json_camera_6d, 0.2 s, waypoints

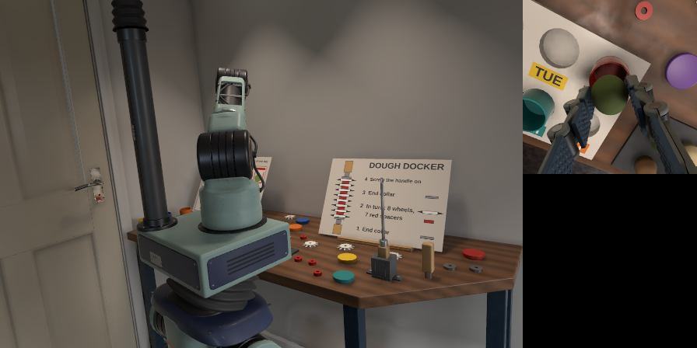R -99 133 1426, 8 98 17, 100 -8 1, 40. Base. Camera 472, -8 -98 -17
{"arm": {"position": [-0.099, 0.133, 1.426], "rotation": [-0.024, -0.167, 0.986, 0.996, -0.084, 0.010], "gripper": 0.040}, "base": [0.000, 0.000, 0.000]}

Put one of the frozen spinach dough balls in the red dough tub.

{"arm": {"position": [-0.097, 0.145, 1.428], "rotation": [-0.025, -0.171, 0.985, 0.996, -0.084, 0.010], "gripper": 0.040}, "base": [0.000, 0.000, 0.000]}
